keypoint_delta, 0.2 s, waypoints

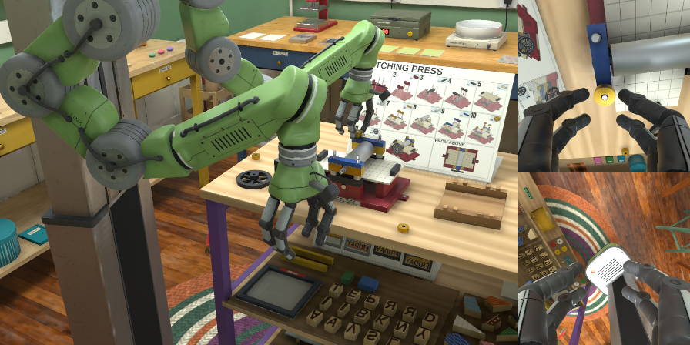R 46 518 809, 0 100 0, -81 0 -59, 48, tips 18 -32 146, 18 32 147, -18 32 146, -18 -32 147. L 235 578 1458, -9 99 8, -65 0 -76, 35, tips 18 25 147, 18 -26 147, -18 -25 146, -18 25 147. Base. Camera 715, -2 43 90, 100 4 0

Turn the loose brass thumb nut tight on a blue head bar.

R499500500498499497504500503t500499500i500500500m500500500r500500500 L500500500503500489486501501t500501499i500500500m500500500r500499499 B500501500
